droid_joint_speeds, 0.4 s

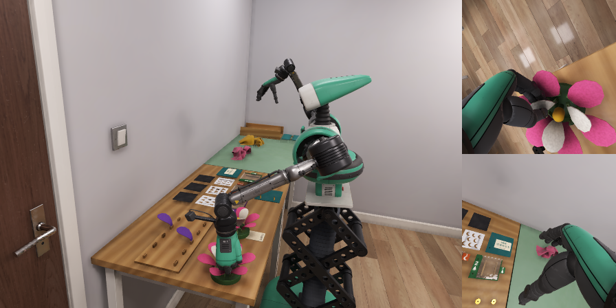R joints 135 79 -71 114 -89 115 -133, 352 -358 481, 0 0 -100, 96 -29 0, 96, tips 15 -12 123, 21 106 124, 4 106 125, -13 107 122, -28 104 102. L joints 35 112 -60 95 111 -69 83, 277 565 80, -1 -64 -77, 22 -75 63, 2, tips 15 -39 125, 24 -56 125, 7 -55 126, -10 -43 56, -22 -42 51. Torso joints 251. Base. Camera 59 1357 695, 26 -92 -30, -96 -29 5

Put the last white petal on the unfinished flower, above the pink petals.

[0.00, 0.00, 0.00, 0.00, 0.00, 0.00, 0.00, 0.00, 0.000, 0.000, 0.000, 0.000, 0.000, 0.000, 0.000, 0.000, 0.000, 0.000, 0.000, 0.000, 0.000, 0.000, 0.000, 0.00, 0.00, 0.00, 0.00, 0.00, 0.00, 0.00, 0.85, 0.000, 0.015, 0.000, 0.000, -0.010, 0.000, 0.000, -0.015, 0.000, 0.001, 0.002, 0.015, 0.002, 0.006, 0.013, 0.000, 0.000, 0.000, 0.000]
